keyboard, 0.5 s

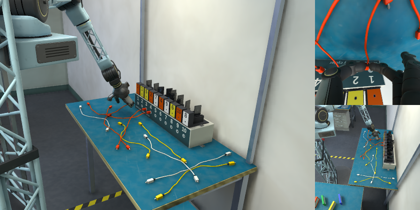R -165 629 1590, 35 85 40, -62 -11 78, 6, tips 0 -16 158, 30 100 174, 0 14 160, -30 101 174. Camera 1493, 1 37 93, 100 -4 0

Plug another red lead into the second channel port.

> d11 f16 s23 k5 e1 l2 x6 thumb 0 -1 1 index 0 -3 1 middle 0 1 0 ring 0 -4 1
